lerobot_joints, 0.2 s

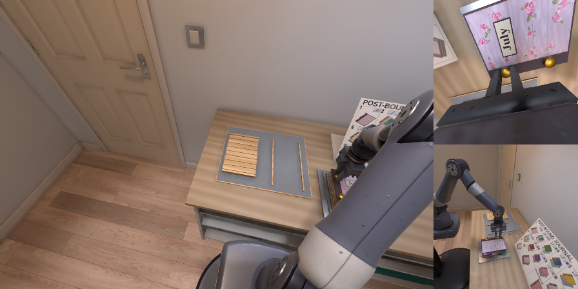R joints 27 46 83 0 51 61, 493 -225 84, 0 -1 -100, -100 -3 0, 21. Torso joints 511. Base. Camera 16 170 731, 62 14 -77, 22 -97 0
{"j1.pos": 27.3, "j2.pos": 45.9, "j3.pos": 82.5, "j4.pos": -0.5, "j5.pos": 51.1, "j6.pos": 61.4, "grip.pos": 19, "t1.pos": 510.5, "forward.pos": 0.0, "left.pos": 0.0, "turn_left.pos": 0.0}

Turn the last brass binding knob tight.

{"j1.pos": 27.4, "j2.pos": 45.8, "j3.pos": 82.7, "j4.pos": -0.4, "j5.pos": 50.9, "j6.pos": 88.7, "grip.pos": 0, "t1.pos": 510.6, "forward.pos": 0.0, "left.pos": -0.1, "turn_left.pos": 0.0}
